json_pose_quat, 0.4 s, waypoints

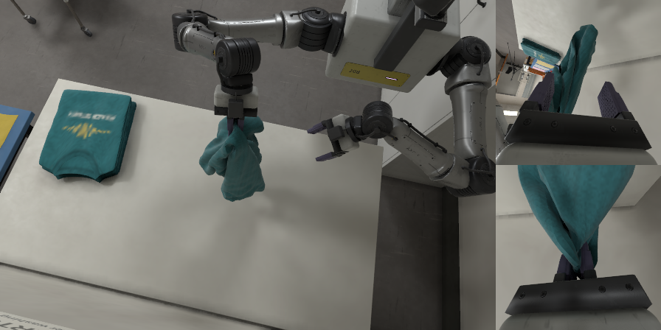R 477 -380 471, 57 10 -82, -17 98 0, 10. L 400 -156 331, 24 -66 -71, 89 45 -12, 74. Base. Camera 794 -305 1138, -34 -4 -94, -21 98 3
{"right": {"position": [0.477, -0.380, 0.471], "rotation": [0.300, -0.083, 0.950, 0.027], "gripper": 0.010}, "left": {"position": [0.400, -0.156, 0.331], "rotation": [0.291, 0.467, 0.799, -0.243], "gripper": 0.074}, "base": [0.000, 0.000, 0.000]}

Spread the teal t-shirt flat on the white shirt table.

{"right": {"gripper": 0.006}, "left": {"position": [0.389, -0.175, 0.332], "rotation": [0.340, 0.552, 0.705, -0.287], "gripper": 0.069}}
